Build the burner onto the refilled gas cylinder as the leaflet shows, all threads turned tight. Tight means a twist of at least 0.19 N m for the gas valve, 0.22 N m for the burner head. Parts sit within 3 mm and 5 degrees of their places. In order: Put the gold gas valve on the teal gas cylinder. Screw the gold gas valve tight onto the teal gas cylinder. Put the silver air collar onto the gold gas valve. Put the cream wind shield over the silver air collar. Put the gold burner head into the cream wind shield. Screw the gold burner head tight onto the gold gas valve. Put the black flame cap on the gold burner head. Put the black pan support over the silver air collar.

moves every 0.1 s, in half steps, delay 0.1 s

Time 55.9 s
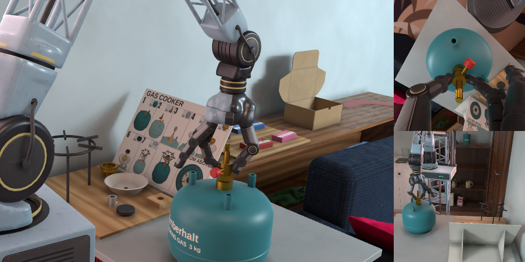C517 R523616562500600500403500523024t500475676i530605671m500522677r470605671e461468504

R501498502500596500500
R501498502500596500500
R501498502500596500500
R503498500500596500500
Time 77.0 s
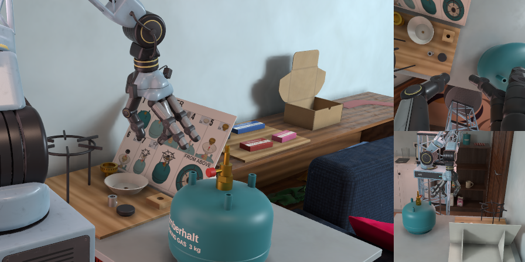C517 R476612595509599513584499446043t500466675i530617663m500532678r470624657e395479528

R424572568510434500500i500505496e541510528
R434586565508448501500i500505496e535528549
R446600560507470502500i500504496e522546565
R458606555
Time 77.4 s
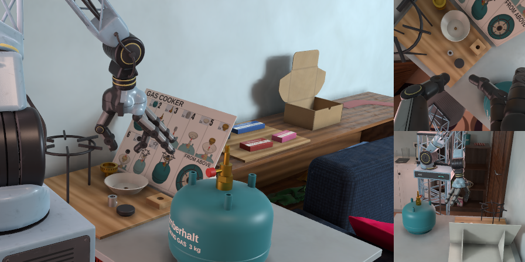C517 R457628612501598522600499500043t500466675i530622659m500532678r470624657e401481533

R470614548i500503497
R480616542
R494602531i500503497e520564566
R499578521i500504496e519550549
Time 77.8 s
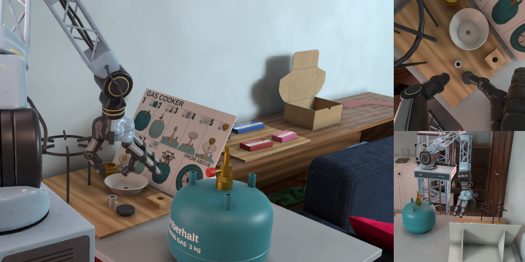C517 R450648621499597523600500505043t500466675i530622660m500532678r470624657e403494549

R500544510503502500500
hold
hold
hold
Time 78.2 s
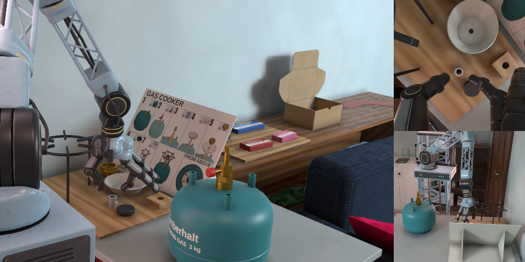C517 R449662625499597524600500504043t500466675i530621660m500532678r470624657e405501555

hold
hold
R500518503
R499536506
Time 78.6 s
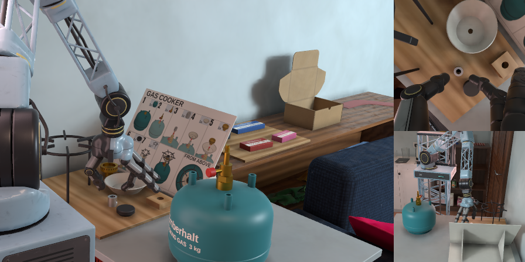C517 R449661625499597524600500504043t500466675i530621660m500532678r470624657e406501555

R499544508
R500538510
R501530507
R501524504
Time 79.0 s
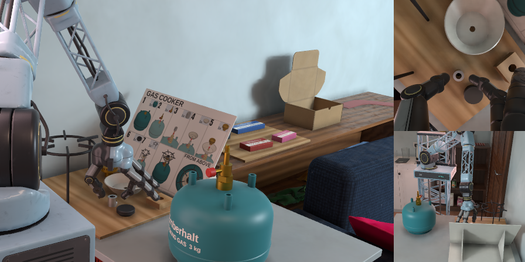C517 R449669626499597524600500504043t500466675i530621660m500532678r470624657e408506559

R500514503
R498508501
hold
hold
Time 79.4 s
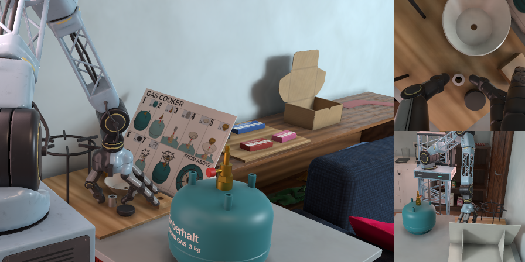C517 R449673627499597524600500504043t500466675i530621660m500532678r470624657e410509561

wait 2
Rt500500501i500503497m500498500
Rt500504501m500495500
Rm500495500
Rt500505500i500504496m500495500
Rt500506500m500495500
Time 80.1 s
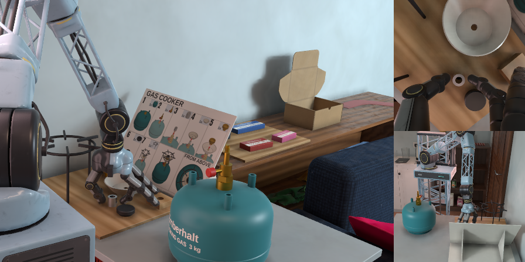C517 R449673627499597524600500504037t500468676i530620661m500528678r470624657e410509561

Rt500506500m500495500
Rt500505500m500495500
Rt500505500m500495500
Rt500505500m500495500
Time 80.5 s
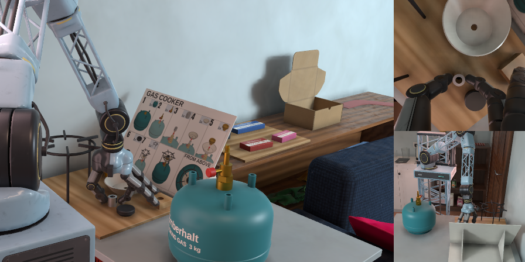C517 R449673627499597524600500504025t500474676i530620661m500523678r470624657e410509561

Rt500501500m500499500
Rt500504498i500503497m500494497r500498502
Rt500507497i500499500m500488495r500495505
R502496499t500510496i500496503m500485494r500493506
R502474493i500494504r500492506
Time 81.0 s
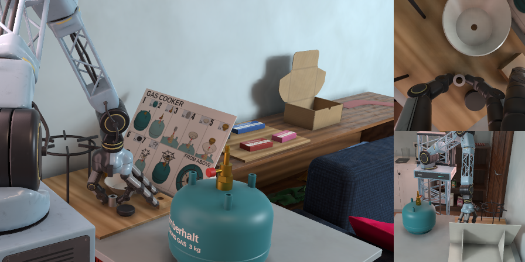C517 R449673627499597524600500504021t500477676i530617664m500520678r470622659e410509561

R503444485i500496503r500492506e482462471
R507412474500502500500i500498502r500492506e475442451
R513394466r500492505e476428437
R527388457500502500500i500500499r500492505e484424430
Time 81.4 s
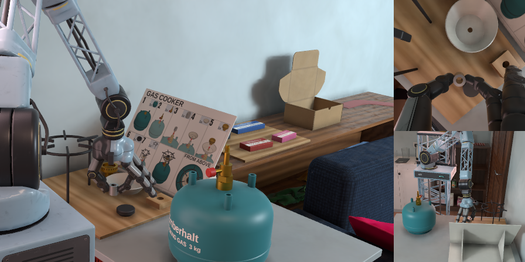C517 R450660624499597525600500503020t500477675i530609670m500520677r470612667e407501556

R535388451498502501500i500499500r500492505
R545394448i500496502r500492505
R552400444497504500500i500493504r500492504
R561408439
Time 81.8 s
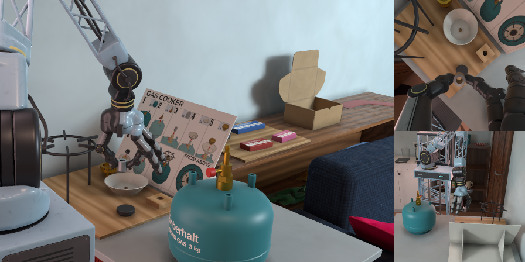C517 R458637614499597525600500502020t500477675i530606671m500520677r470602673e407486541

R569412439i500494503r500496502e518450436
R577420437498502501500i500495502r500496502e521456441
R579426435498504501500
R584432432i500496502
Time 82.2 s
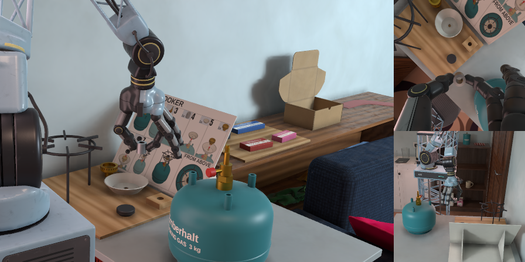C517 R472620601500597525600500500020t500477675i530598675m500520677r470596676e411475527

R588434433499504498500
R589434432e529472453
R588436433497504500500
R588438433
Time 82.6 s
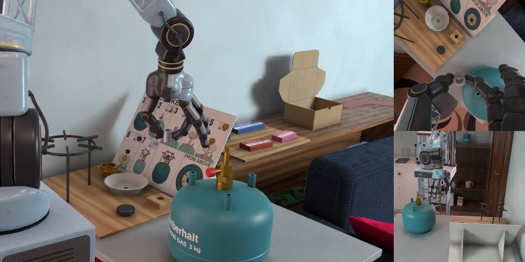C517 R489606587500597525600500497020t500477675i530595676m500520677r470595677e418467515

R589438432497504500500
R592440430
R591446431500502500500e530490473
R591460431500502500500e530496486
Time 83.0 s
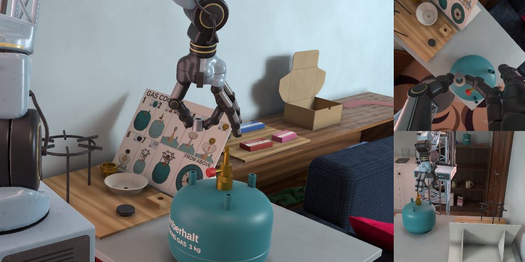C517 R508594574501597524600500495020t500477675i530595676m500520677r470595677e425463506

R585474436e531500500
R563502451499502498500
R540526470
R517526489
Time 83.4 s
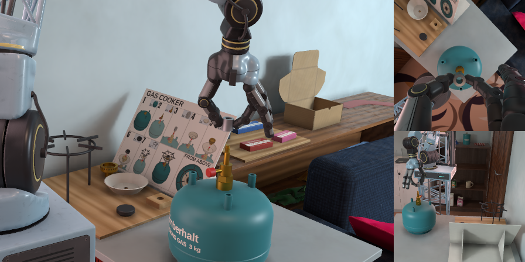C517 R523591562501597525600500494020t500477675i530595676m500520677r470595677e431462505

R505510496
hold
hold
R495508504
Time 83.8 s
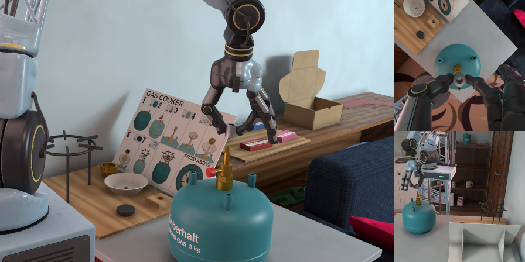C517 R524593561501597524600500494020t500477675i530595676m500520677r470595677e433463507

R493516504
R493522504
R496522501
R497518500
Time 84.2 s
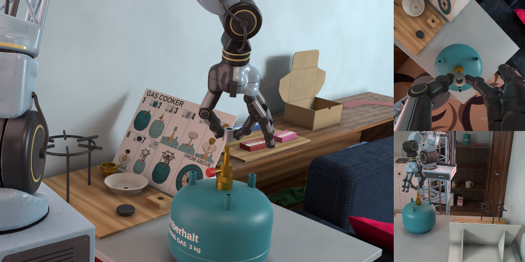C517 R523596562502597524600500494020t500477675i530595676m500520677r470595677e433464509

R500512500
R502516499
R502522499
R500526500
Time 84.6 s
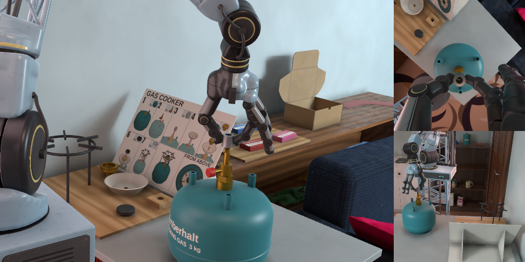C517 R523600562502597524600500494020t500477675i530595676m500520677r470595677e434465510

R500526500
R499528498
R500526500
R500526500
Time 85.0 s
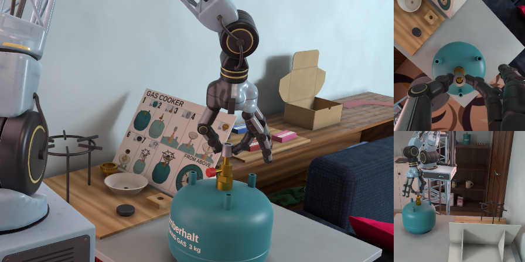C517 R523606562501597524600500494020t500477675i530595676m500520677r470595677e436467514

R500524500e505512519
R500520500
R500512500
R499506498
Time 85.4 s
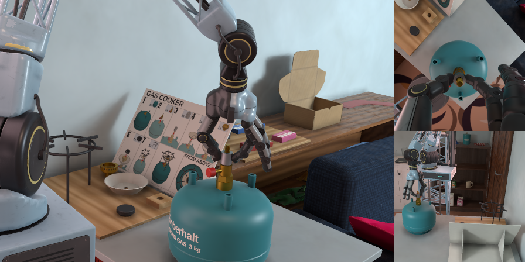C517 R523610562501597524600500494020t500477675i530595676m500520677r470595677e438469517

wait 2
R500500500t500506498m500489497
Rt500502499m500496499
R500498500t500499500m500501500
R500492500
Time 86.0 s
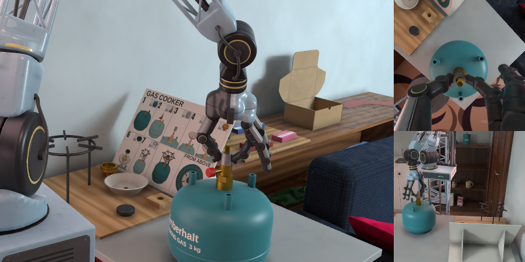C517 R523611562502597524600500494021t500477675i530595676m500521678r470595677e438469517

R498462501t500499500m500501500
R495432507t500499500
R480426526t500497500m500502500
R465444552498502501500t500493500i500510495m500507500r500510495
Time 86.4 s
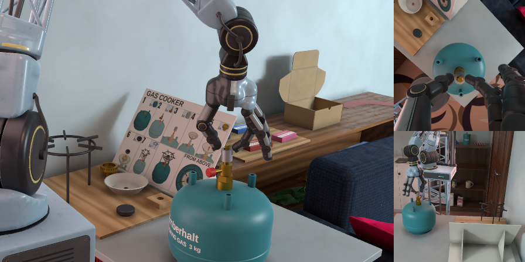C517 R522601563502597525600500494024t500475675i530595676m500523678r470595677e435466513

R447480580497510503500t500490500i500517491m500510500r500517491e451506519
R435512597496522501500t500488500i500521487m500512500r500521487e442524553
R429540602496532501500t500487500i500518487m500512500r500519487e434538574
R430552601496538501500t500487500i500512490m500512500
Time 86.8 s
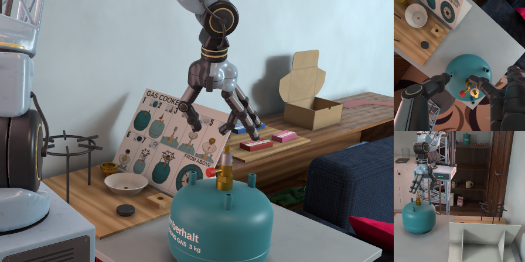C517 R511599579503598522599500483045t500465676i530613666m500533678r470613667e426467515

R434558596494542502500t500487500i500508493m500512500r500508493
R435562594494546502500t500487500m500512500
R435562594493548504500t500487500i500503498m500512500r500503497e426582592
R438560592494550505500t500488500m500512500r500505496e426590589
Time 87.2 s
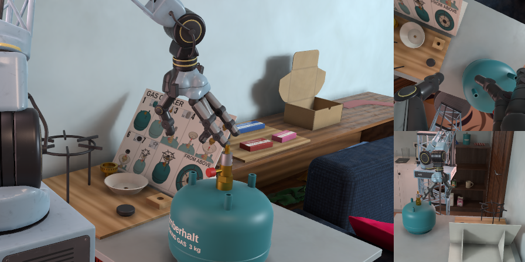C517 R497611599508599515588500453074t500451676i530623658m500548678r470620661e411479533

R438562592495552504500t500488500m500512500
R437564593497554505500t500488500m500512500
R435564594495554507500t500487500m500512500
R437564593496554508500t500487500m500511500e461598563
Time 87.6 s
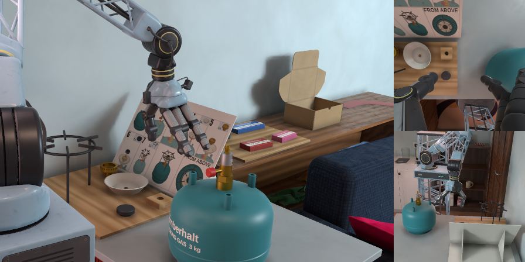C517 R484624618509599507564500423102t500437676i530625657m500562678r470625657e397499551

R437564593498552507500t500486500m500511500e469598557
R437564593499550508500t500488500m500511500e479594551
R438566592499546508500t500488500m500511500e488588546
R441568589501542507500t500491500m500511499e496586542
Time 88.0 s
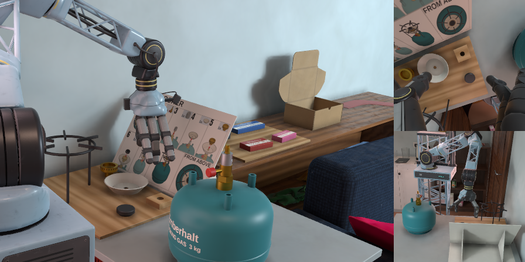C517 R470637637505600500531499405131t500422676i530625657m500576679r470625657e390520563

R441572589504538507500t500490500m500511499e500584538
R445572584504534507500m500507500e505582535
R456568567502522506500t500494500
R470558545503510503500t500497500
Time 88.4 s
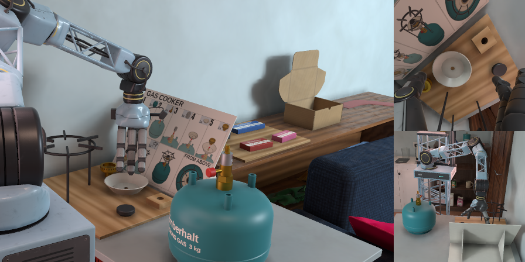C517 R458653655501600499505499400152t500411676i530625657m500589678r470625657e389538572

R487534521
R498510507
hold
hold
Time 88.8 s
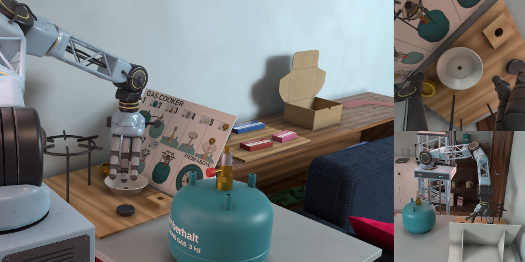C517 R455659659500600499503499400152t500409676i530625657m500589678r470625657e390546574

R500500500
hold
R500508497
R499524496
R498538494
